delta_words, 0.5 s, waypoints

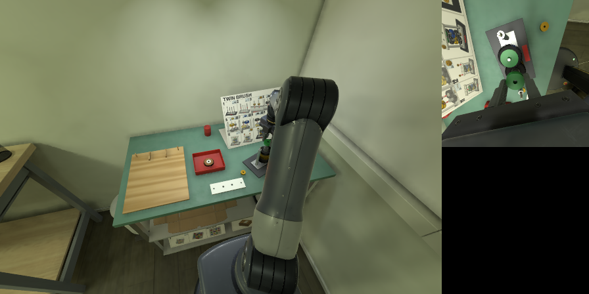R 228 557 575, 0 100 0, 57 0 -82, 37. Base. Head -16 46. Camera 1543, 0 72 69, 100 0 0

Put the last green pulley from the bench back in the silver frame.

R left 1 down 9 near 1 close 8 B500500500 E499500
